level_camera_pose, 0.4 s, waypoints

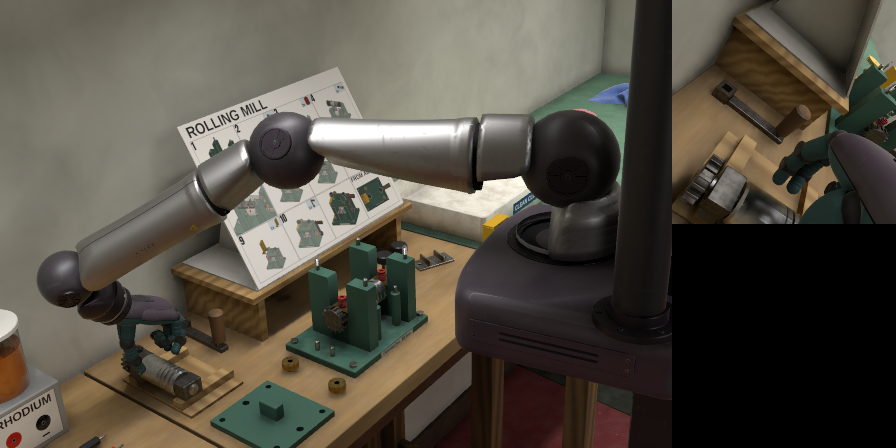R -327 731 1130, 5 100 5, 64 -7 76, 47, tips 15 16 125, 24 77 126, 6 78 125, -10 40 66, -21 39 60. Camera 798, -3 42 91, 100 6 0
R418683532505600505564493576047t500500500i500500500m500500500r500500500l500500500

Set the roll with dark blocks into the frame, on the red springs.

R419692533505600506565493576047r500501500l500501499
